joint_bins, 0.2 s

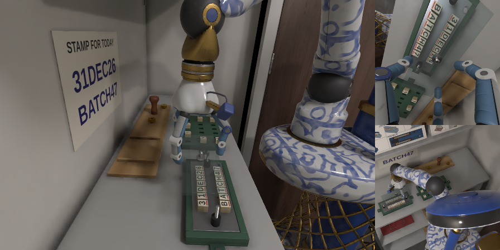R joints -46 26 -22 98 11 57 20, 470 225 83, 1 0 -100, 100 0 1, 86, tips 0 -62 146, 38 25 146, -40 25 146. Torso joints 479. Base. Camera 492 611 307, -3 -91 -40, -100 0 5

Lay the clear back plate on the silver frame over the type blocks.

119 126 130 135 127 123 138 128 128 128 128 129 127 128 128 128 128 128 128 128 128
